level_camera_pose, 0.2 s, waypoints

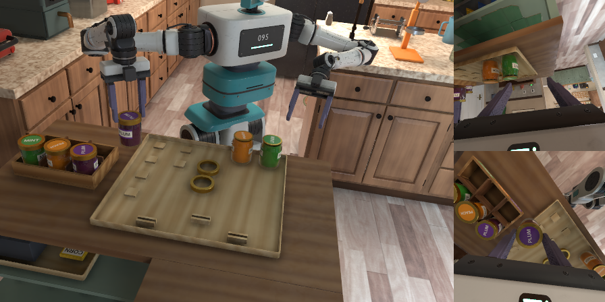R -248 566 1037, 2 100 -3, 86 0 51, 71. L 300 589 1126, -32 47 -82, 93 0 -36, 95. Base. Camera 1636, 4 54 84, 100 -8 0
R438642509502600497586500551071 L575647531468547418593500464095 B500500500

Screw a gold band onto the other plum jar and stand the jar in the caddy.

R435641509501600497583500556063 L575647532
